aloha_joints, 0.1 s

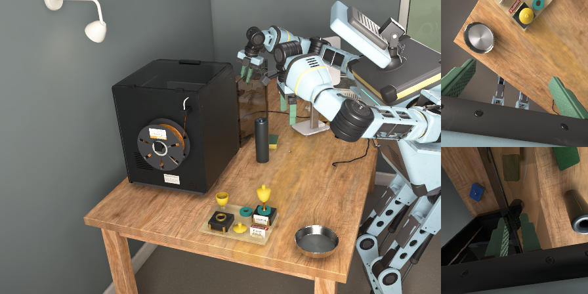R joints 122 72 -81 84 80 -96 -45, 518 -558 355, 24 -14 -96, -78 56 -28, 19. L joints 127 21 -71 86 -77 115 -110, 479 95 448, 0 0 -100, 0 -100 0, 110. Torso joints 445. Base. Camera 830 1488 1082, -7 -88 -46, -99 12 -7
[2.209, 0.366, -1.234, 1.504, -1.343, 2.003, -1.913, 1.00, 2.128, 1.265, -1.420, 1.465, 1.405, -1.676, -0.786, 0.17, 0.445, 0.000, 0.000, 0.000]

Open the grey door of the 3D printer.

[2.211, 0.365, -1.234, 1.500, -1.344, 2.004, -1.915, 1.00, 2.234, 1.265, -1.561, 1.465, 1.440, -1.639, -0.777, 0.16, 0.445, 0.000, 0.000, 0.000]
